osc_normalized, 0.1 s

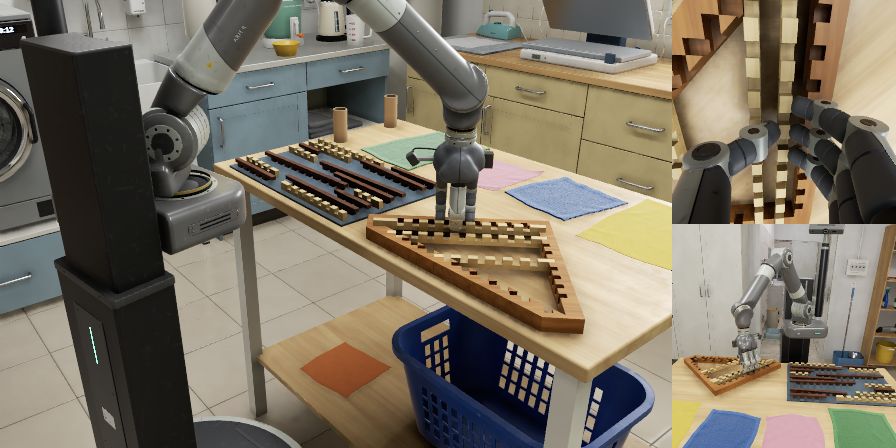R 477 -356 51, 9 6 -99, 81 58 11, 8, tips 0 -16 175, 30 15 178, 0 15 178, -30 15 177. Base. Camera -572 -1050 612, 65 64 -42, 70 -72 -2

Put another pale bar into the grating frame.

[0.000, 0.000, 0.000, 0.000, 0.000, 0.000, 1.00, 0.000, -0.041, 0.016, 0.000, 0.018, 0.008, 0.000, 0.021, 0.009, 0.000, 0.017, 0.008, 0.000, 0.000, 0.000]
